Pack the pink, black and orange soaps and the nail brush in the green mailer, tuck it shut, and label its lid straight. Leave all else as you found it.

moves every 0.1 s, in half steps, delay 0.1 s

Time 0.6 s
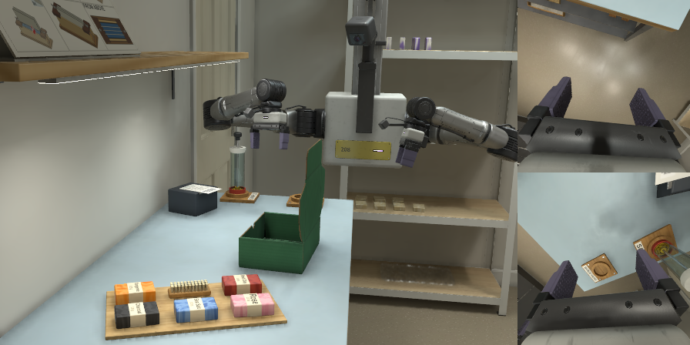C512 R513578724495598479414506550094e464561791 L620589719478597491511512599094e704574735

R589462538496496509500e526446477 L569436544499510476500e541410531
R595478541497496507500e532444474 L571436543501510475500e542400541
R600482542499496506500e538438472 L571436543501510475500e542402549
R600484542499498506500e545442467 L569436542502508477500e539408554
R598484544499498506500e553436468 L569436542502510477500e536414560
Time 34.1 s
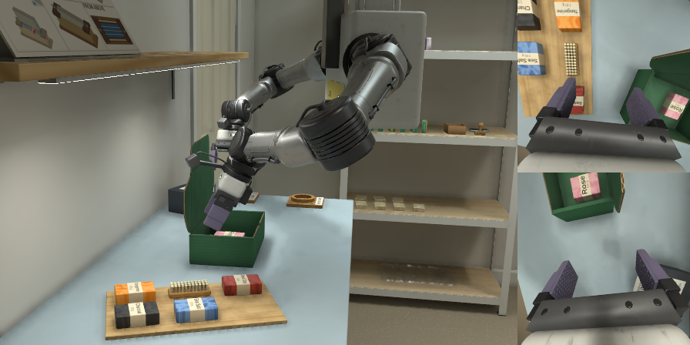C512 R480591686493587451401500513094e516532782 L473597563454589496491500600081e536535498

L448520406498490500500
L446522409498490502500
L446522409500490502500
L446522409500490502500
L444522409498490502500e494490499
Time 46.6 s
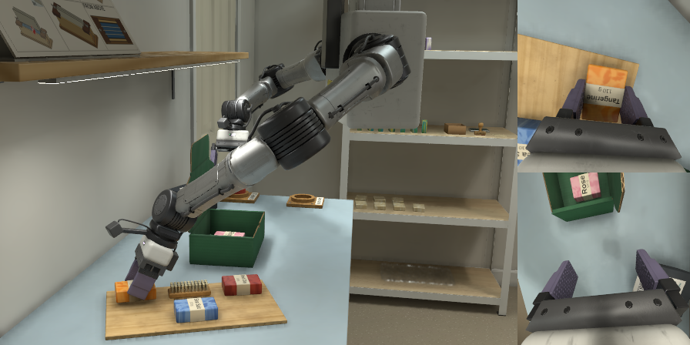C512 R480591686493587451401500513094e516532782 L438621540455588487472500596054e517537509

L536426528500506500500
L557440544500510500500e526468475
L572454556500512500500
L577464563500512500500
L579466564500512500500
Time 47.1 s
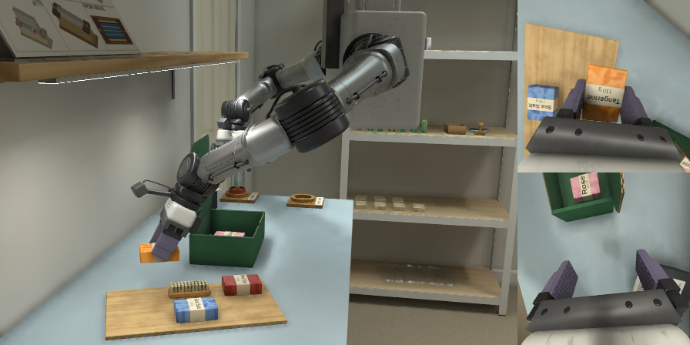C512 R480591686493587451401500513094e516532782 L453606552453588490480500598054e524530502

L579466564502512500500
L579468562502512500500e511494494
L575470571500512500500
L566474579500512500500
L554484590500514498500
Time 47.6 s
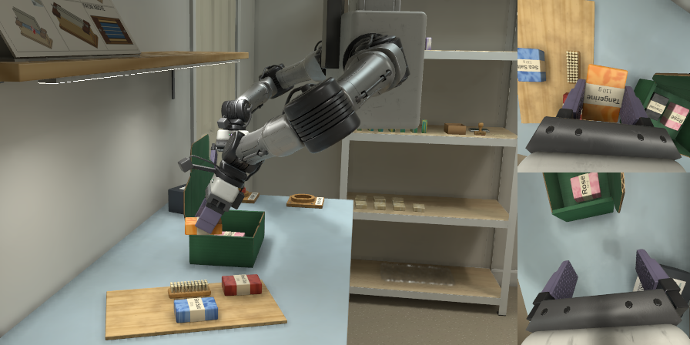C512 R480591686493587451401500513094e516532782 L474597571452588496491500600054e525531502

L539492598500512498500e437532545
L524498605500510500500e424538559
L514504607500510500500e420542574
L508508608502510500500e422542584
L504510607502510500500e430542591
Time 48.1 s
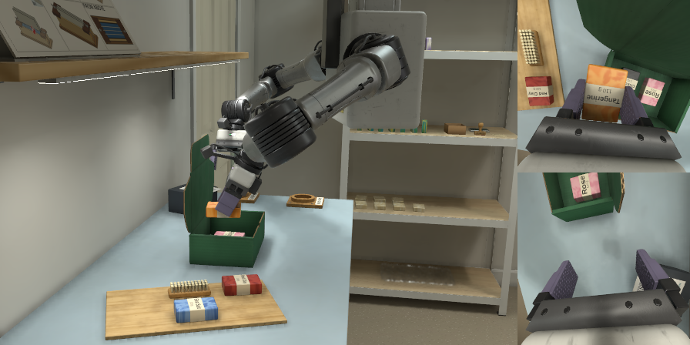C512 R480591686493587451401500513094e516532782 L480597600453588501502500600054e506541519

L504510607500510500500e437542596
L505510609500510500500e442536601
L504510605500510500500e452532599
L505508601502510500500e461528597
L505506578e472520577
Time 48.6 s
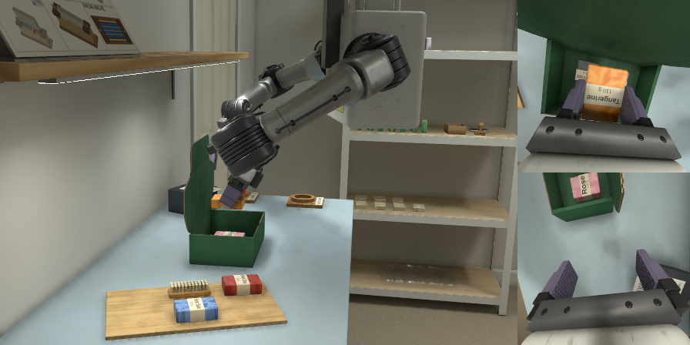C512 R480591686493587451401500513094e516532782 L481600629453588505511500599054e491551546

L502502540500504500500e487510539
L500500510e498504513
Le500500502
L500500500
hold
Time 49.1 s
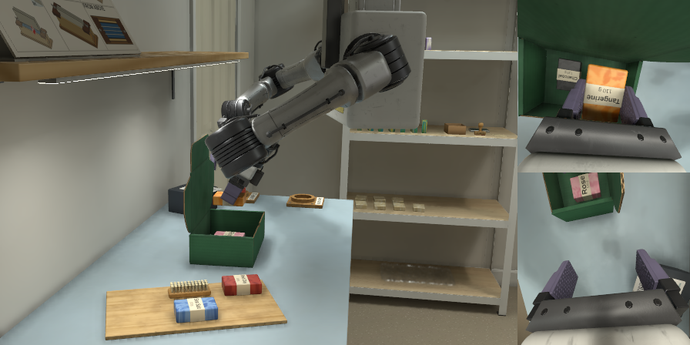C512 R480591686493587451401500513094e516532782 L482600634453588506513500599054e489552551

hold
L498536500
L494570501
L494582501e519534504
L494576501e515528505
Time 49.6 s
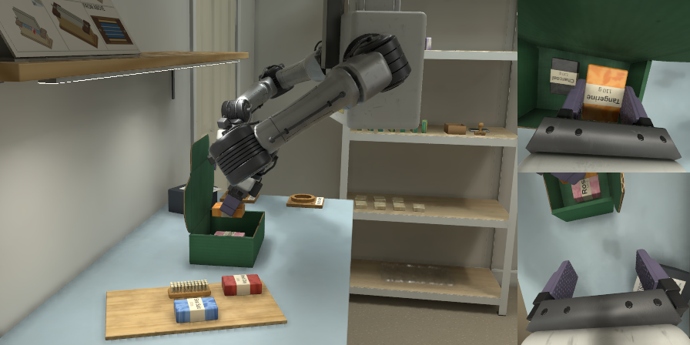C512 R480591686493587451401500513094e516532782 L481612634453588506513500599054e492557552

L494558501e513522506
L496536501500500502514e509514504
L498516500
hold
hold
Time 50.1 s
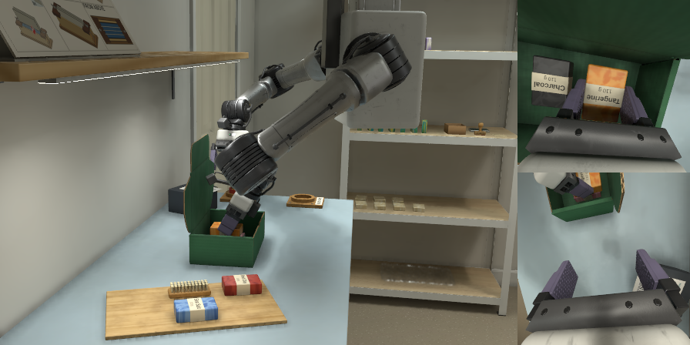C512 R480591686493587451401500513094e516532782 L480622635452588506513500599059e494561553

hold
hold
hold
hold
L504460499
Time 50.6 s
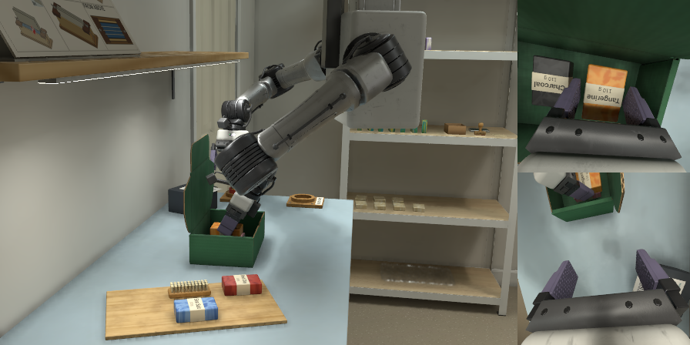C512 R480591686493587451401500513094e516532782 L480621635452588506513500599068e494561553

L507422497500500500491
L506410491e479458486
L506416480
L502440449500496498500
L498468417500492498500
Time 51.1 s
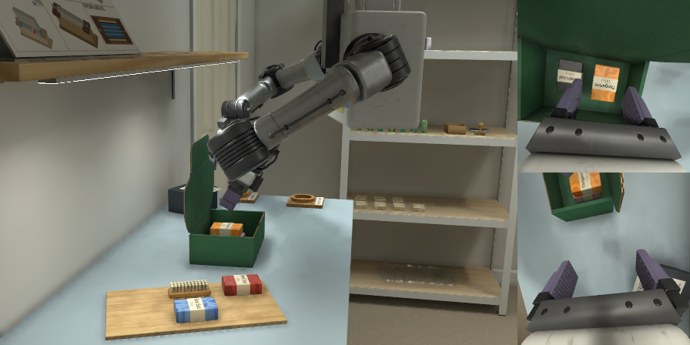C512 R480591687493587451401500513094e516532782 L481601629453588506512500599059e491551546

L497484399500492500500e539464403
L496490395500492500500e546460402
L494490395500492500500e555460404
L495492397500492498500e564460406
L495492397500492498500e571458413
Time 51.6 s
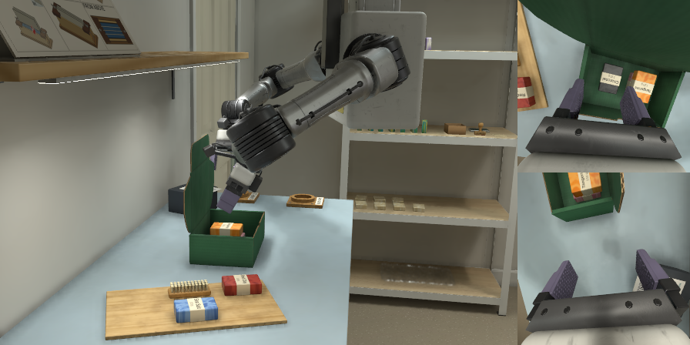C512 R480591686493587451401500513094e516532782 L480597601453588502504500600059e505541520

L495492397500492500500e576458420
L490498396500490500500e578460430
L484504397500490498500e576462441
L479512400500488498500e568466452
L473522403500486500500
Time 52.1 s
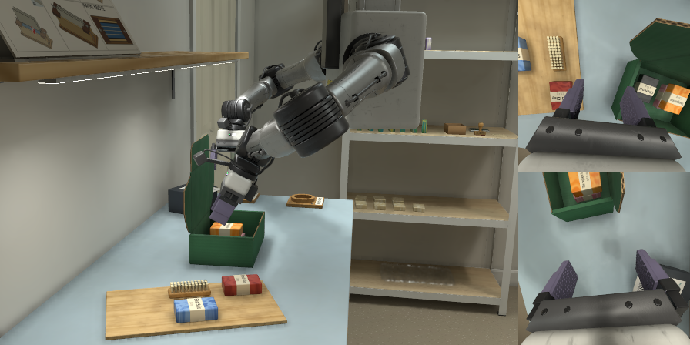C512 R480591686493587451401500513094e516532782 L477598572454589498495499600059e526530501

L466532409500484500500
L461538414500482498500
L460540418500482498500
L463538426498484500500
L477526452498490500500
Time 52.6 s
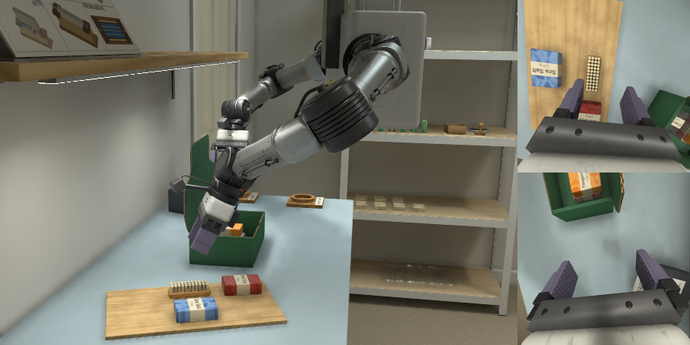C512 R480591686493587451401500513094e516532782 L467608549456589491479500598059e534529498

L490510481500496500500e496496501
hold
hold
hold
hold
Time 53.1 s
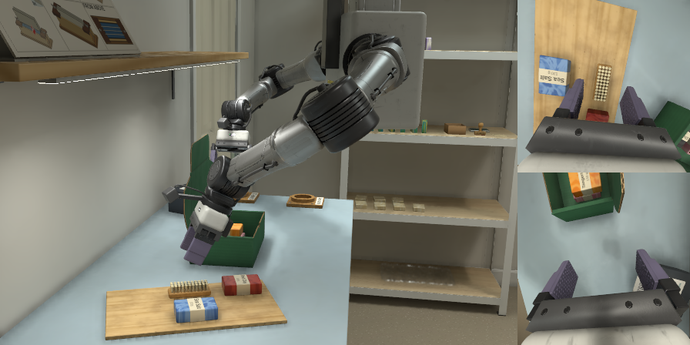C512 R480591686493587451401500513094e516532782 L466609547456589490477500597059e534529498

hold
hold
R500500502
R499500504 L500500502 B500502499
L503500504 B500503499
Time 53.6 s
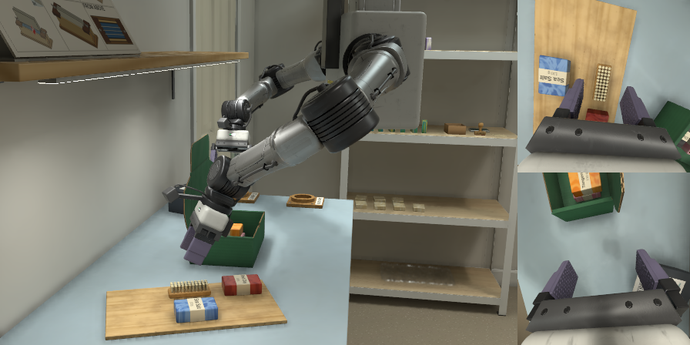C512 R480591687493587451401500513094e516532782 L466609547456589490477500597059e533529497

R500500502 L503500504 B501503498
R499500504 L503500504 B501503498
R500500508500498500500 L503500507500498500500 B501505498
R501502508 L507502507 B502506497
R499500506 L505500507 B502506497
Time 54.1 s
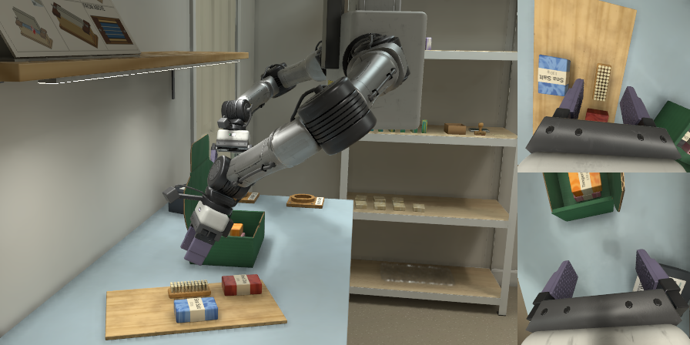C512 R480591686493587451401500513094e518531780 L466609547456589490477500597059e531529495

R500500508500498500500 L506500509500498500500 B501506497
R502500510 L510500508 B501507496
R500500512 L508500511 B502508495
R498500513500498500500 L508500511500498500500 B503509495
R499500515 L510500512 B502510496
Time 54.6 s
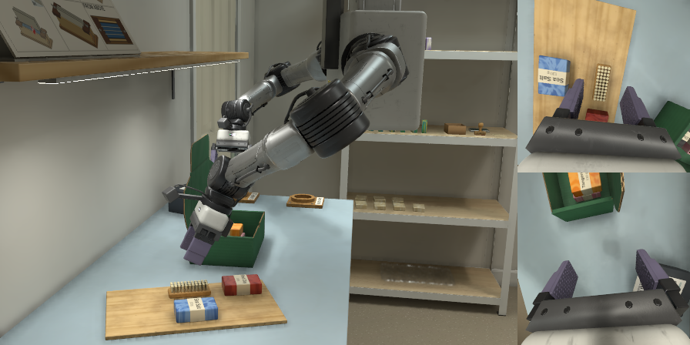C512 R480591687493587451401500513094e522529778 L465609547456589490477500597059e528530492

R498500513500498500500 L510500512500498500500 B502511495
R501500514500498500500 L510500512 B503511494
R497498517500498500500 L507498515500498500500 B503511494
R501500516500498500500 L511500516500498500500 B502512494
R501502516500496500500 L513502516500496500500 B502513494
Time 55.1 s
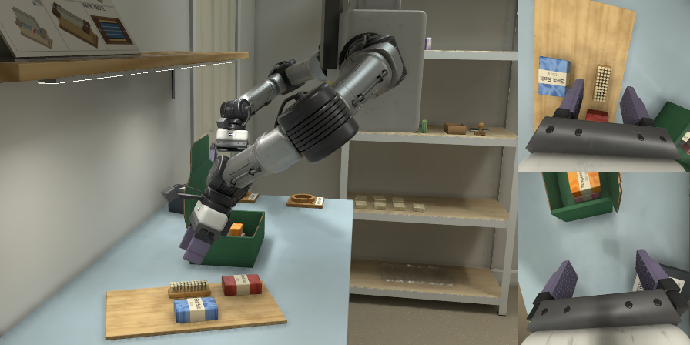C512 R480591687493587451401500513094e527528775 L466609547456589490478500597059e523532488

R499502516 L513502516 B503513494
R496500519500498500500 L509500517500498500500 B503513493
R498500521500498500500 L512500518500498500500 B503514493
R500500520500496500500 L514500520500496500500 B503515493
R497500519 L512500518 B502515493
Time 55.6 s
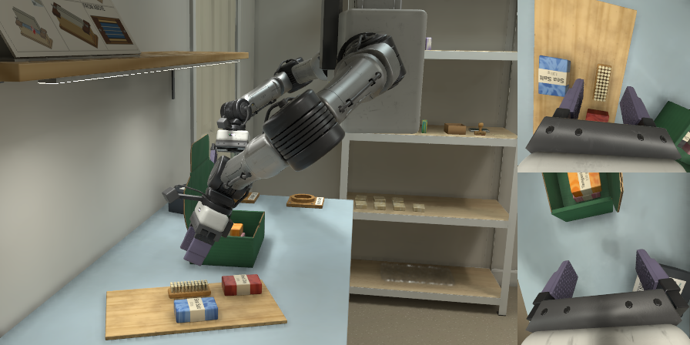C512 R480591686493587450401500513094e532525769 L466609547456589490477500597059e516534483

R498500521500498498500 L514500518500498500500 B502515492
R500500522500496498500 L514500522500496500500e485504509 B503515492
R496498521 L510498520500496500500 B503516492
R496500521500498500500 L512500520500498500500 B503516492
R498502523500496500500 L516502519500496500500 B503517492
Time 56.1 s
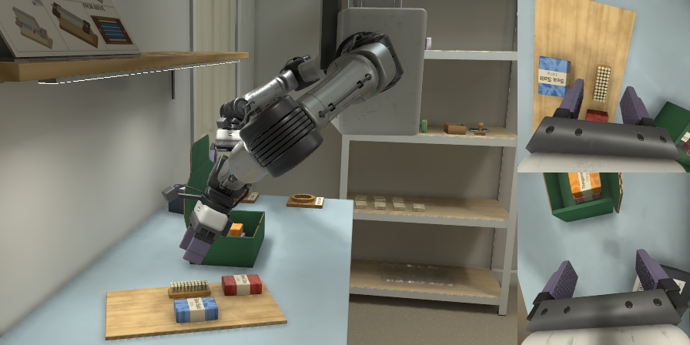C512 R480591686494587450401500513094e538523763 L466609546456589490477500597059e508536479

R496500523 L512500522500496500500 B502517492
R496500523500498500500 L512500522 B502517491
R496500523500496500500 L512500522500496500500 B502517491
R494500523 L510500522 B502517491
R496500523500498500500 L514500520500496500500 B502517492
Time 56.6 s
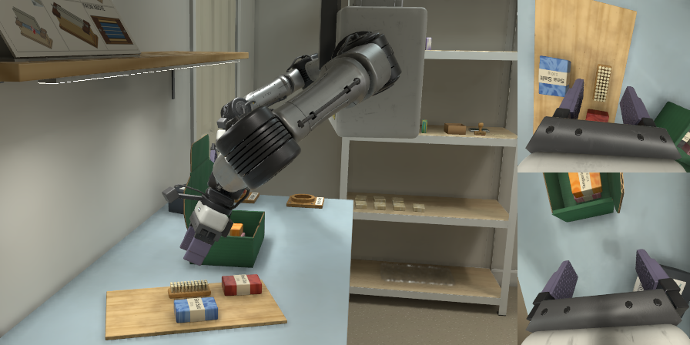C512 R480591686494586450401500513094e544522755 L466609546456589490477500597059e499540475

R496500523500496500500 L512500522 B502517492
R496500523 L511500524500496500500 B502517492
R494500523502496500500 L510500522 B502517491
R495500525 L512500522500496500500 B502517491
R494500523500498500500 L510500520e483508519 B501517492
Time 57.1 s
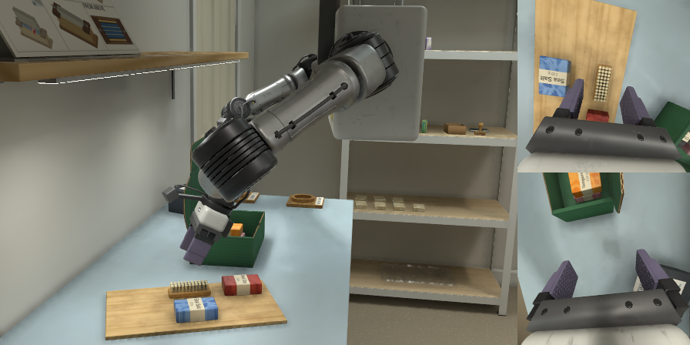C512 R480591686494587451401500513094e549521747 L465609546455589490477500597059e490544473

R494500523500496500500 L510500522500498500500 B501517492
R496500521 L512500520500496498500 B502516492
R492500522500498500500 L510500520 B501516492
R494500522500496500500 L510500520500498500500 B500516492
R496502521500496500500 L510500520500496500500 B501516492
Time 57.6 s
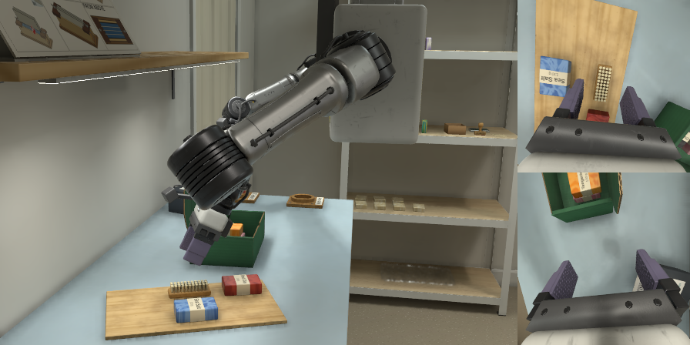C512 R480591686494587451401500513094e553520738 L466609546456589490478500597059e481547472

R492500522 L506500521 B501515493
R492500522500498500500 L506500519500498500500 B501515493
R497500519500496500500 L511502516500498500500 B501514493
R493500518 L507500517500496500500 B500514493
R496500519500498500500 L508500519 B500514493
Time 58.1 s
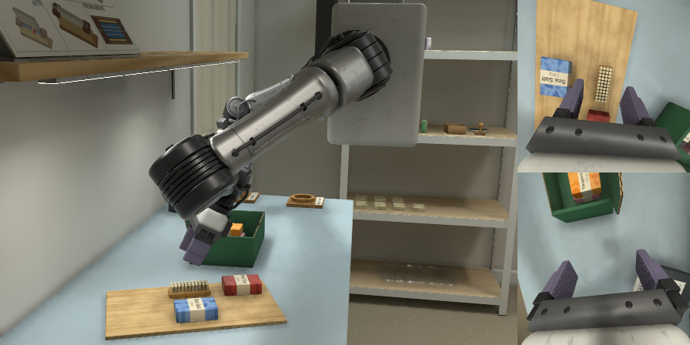C512 R480591686493587451401500513094e556520731 L466609546456589490477500597059e475551472

R495500517500498500500 L507500517500498500500 B501513493
R493500516500496500500 L505498515500498502500 B500512494
R493500518 L505500515500498500500 B500512495
R497500517500498500500 L509502515500498500500 B500511495
R492498514 L501498514e491504518 B500511494
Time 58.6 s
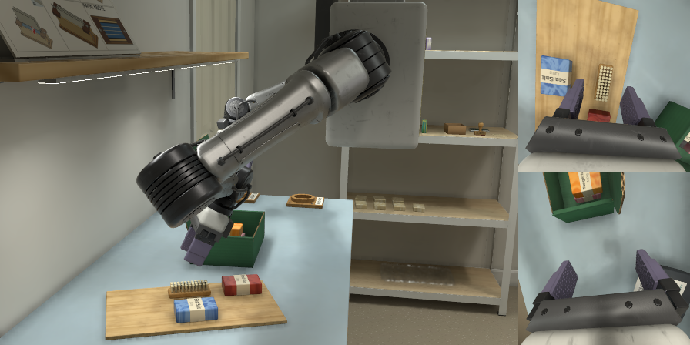C512 R480591686493587450401500513094e557520724 L465609546456589490477500597059e470554472

R499500515500498500500e494494501 L507500513500498500500e491502516 B500510495
R494500513 L502500512500498500500 B500509495
R494500513500498500500 L504500511 B500508496
R496500511 L504500511500498500500 B500508496
R498500509 L504500509 B500507497
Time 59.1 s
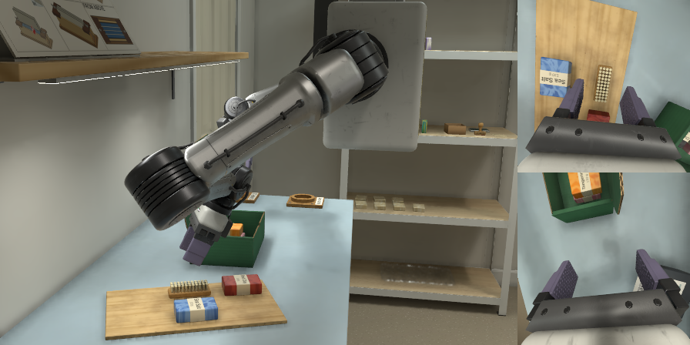C512 R480591686493586450401500513094e558520719 L466609546456589490478500597059e466555472

R498500509502498500500 L503500507500498500500 B500506497
R498500509 L503500507 B500506497
R497500507 L501500506 B500505497
R497500505 L501500504 B500504498
R497500505 L503500506 B500503499
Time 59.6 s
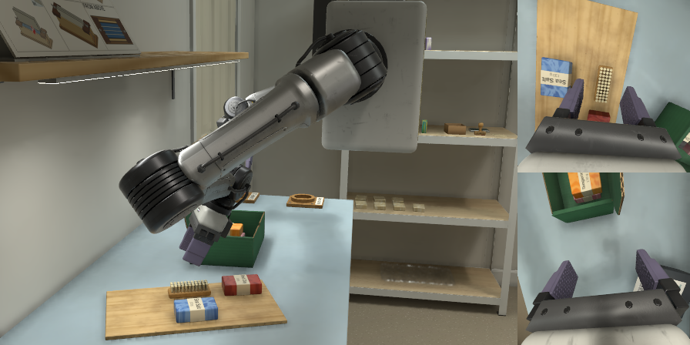C512 R480591686494587451401500513094e558520716 L465609546456589490478500597059e464556473

R499500504 B500503499
L500500502500498500500
hold
hold
hold
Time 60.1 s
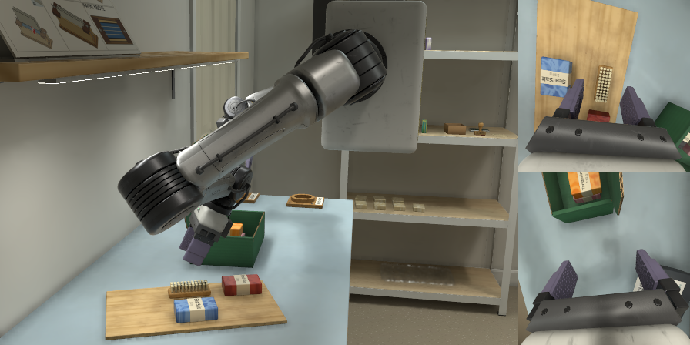C512 R480591686493587451401500513094e558520715 L465609546456589490477500597059e463557473

hold
R500498500 L500498500
Re502506500 Le498506500
Re506514501 Le496512499
Re508520500 Le494516499
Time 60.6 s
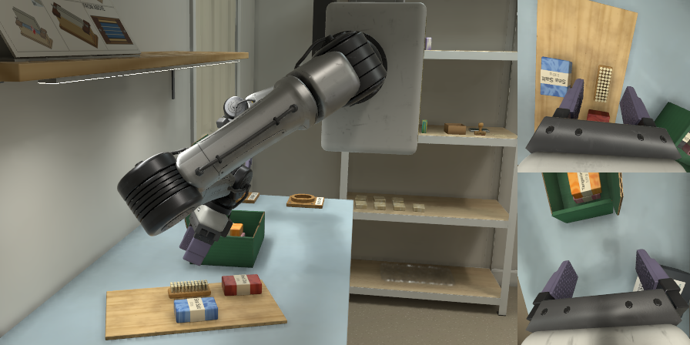C512 R480591685493587451401500513094e559521716 L465609546456589490477500597059e463558473

Re508522500 Le492520500
Re508524500 Le490522502
Re508526500 Le490520502
R500500500e506524501 L500500500e492518501
Re504518501 Le494516501
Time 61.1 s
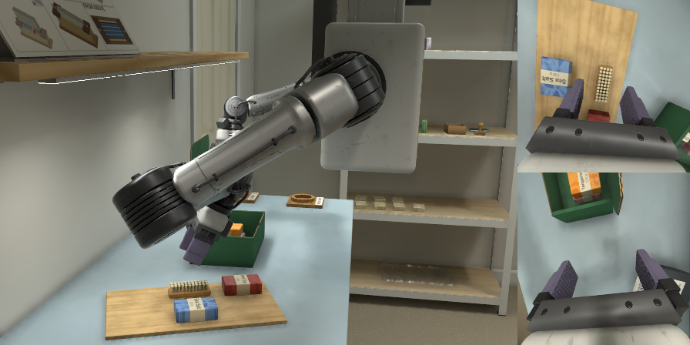C512 R480591686493587451401500513094e561528716 L465609546456589490477500597059e461563473

hold
hold
hold
hold
hold
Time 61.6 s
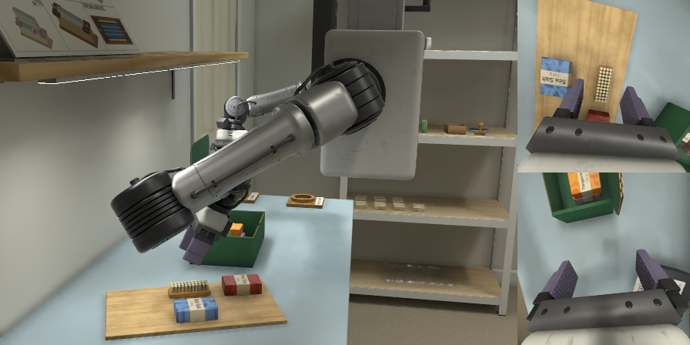C512 R480591685493587451401500513094e561529716 L465609546456589490477500597059e460564473

L500508500
L498538502500500498500e495498505
L497568505501500496500e497502507
L497574505501500496500e505516505
R500500500 L498564502e511522502
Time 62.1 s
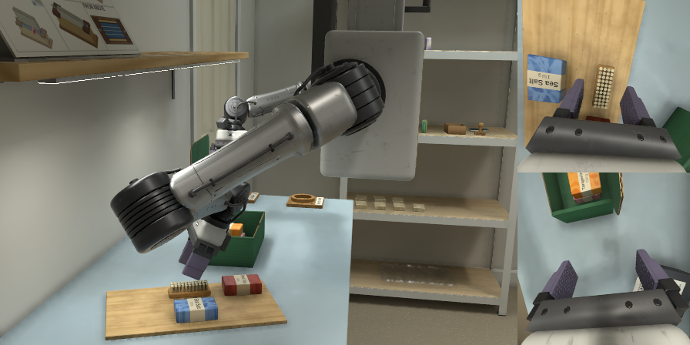C512 R480591686493587451401500513094e562529716 L465621546458590490477500597059e461566474

L500542502
L500522500
L500510500
hold
hold
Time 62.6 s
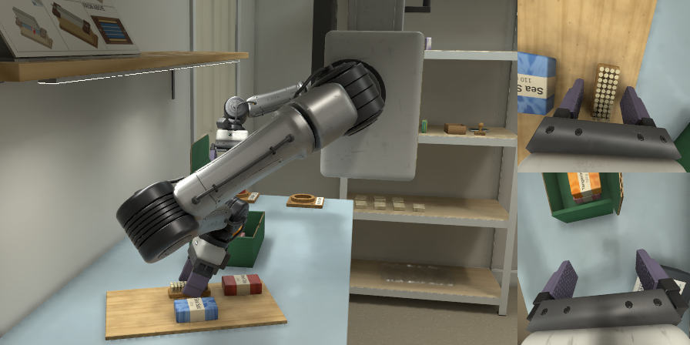C512 R480591685493587451401500513094e561529716 L465627547458590490477500597059e462569474

L500500500500500500460
L500500500500500500460
L500500500500500500460
hold
hold
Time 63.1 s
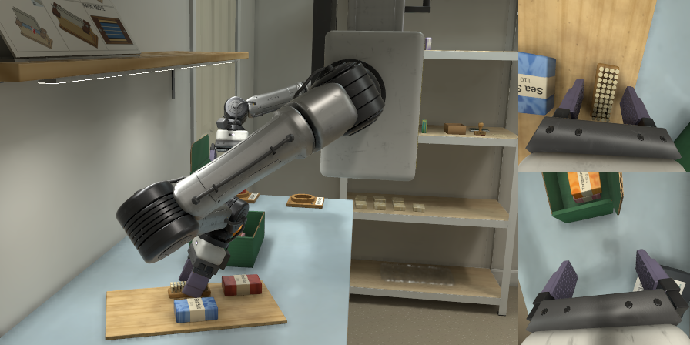C512 R480591685493587451401500513094e561529716 L465627547458590490477500597052e462569474

L500500500500500500460
L500500500500500500460
L500500500500500500466
L500494500
L500464500
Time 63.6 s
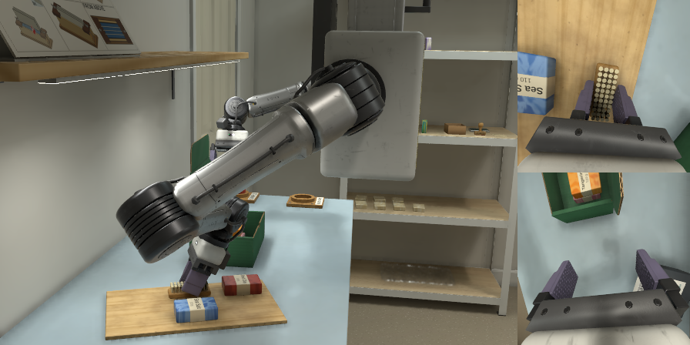C512 R480591685493587451401500513094e561529716 L465626547458590490477500597033e462569474

L501434504500502500500
L510424519500504500500e468458524
L520426539500508500500e448436559
L530434559500512500500e442428592
L538442572500514498500e446424614
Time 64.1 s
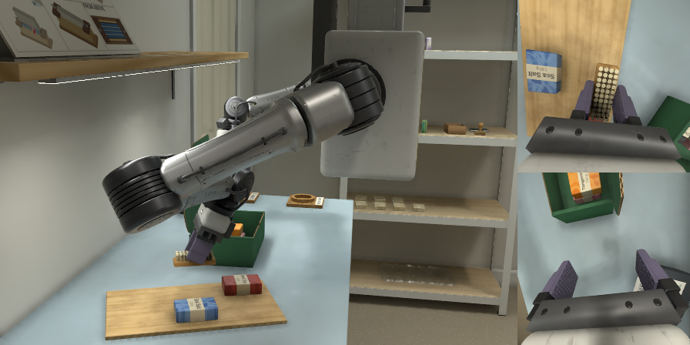C512 R480591685493587451401500513094e561529716 L469608555457590493483500599033e452555486

L539450578500516498500e460430620
L536456583500516500500e472434619
L531466590500516500500e487454612
L526476595500516500500e501478604
L519490598500516500500e512496595
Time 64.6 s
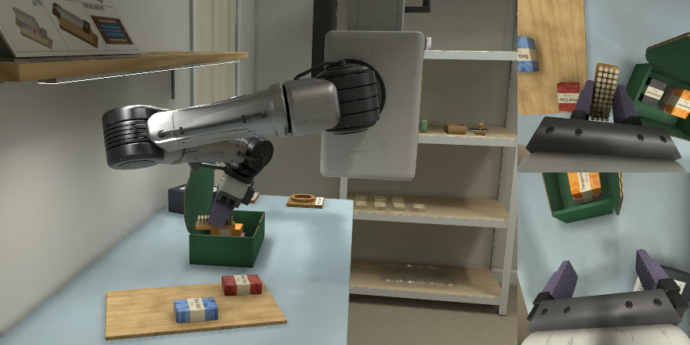C512 R480591685493587451401500513094e561529716 L478597578457590499498500600033e446541517

L513500599502514500500e516504584
L507508600502512500500e519506580
L505512601502512500500e523506577
L503514599502512500500e526506572
L503512589502510500500
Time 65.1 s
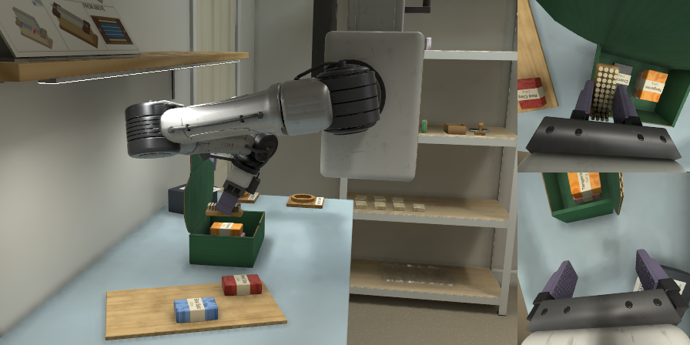C512 R480591685493587451401500513094e561529716 L480599606457590504510500600033e451542540

L501508557500506500500
L500504522500504500500
hold
hold
L498500500
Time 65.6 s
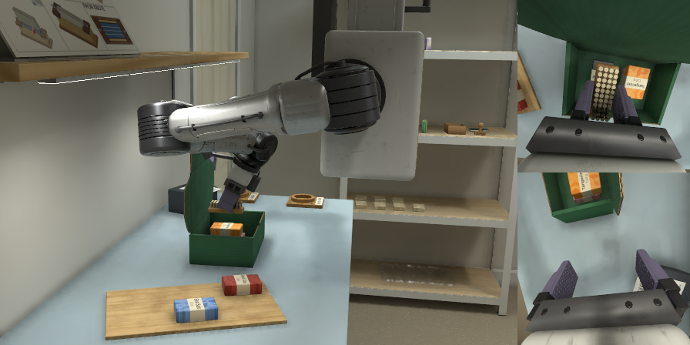C512 R480591685493587451401500513094e561529716 L481600613458590506513500599033e454543545

hold
L500500500
hold
L500506500
L496536501
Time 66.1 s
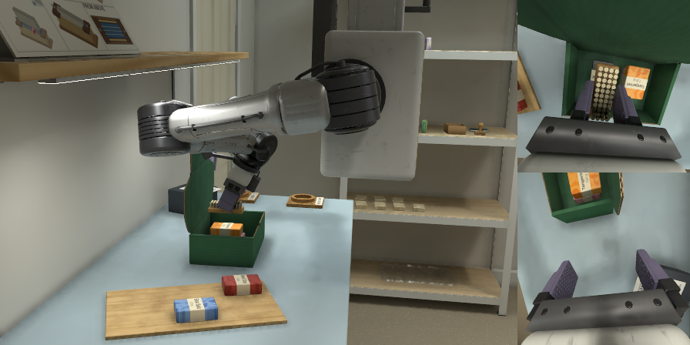C512 R480591685493587451401500513094e561529716 L480601613458590506513500599033e454543545

L494568501
L494580501
L492576501500500502500
L494558501
L498536500500500500515
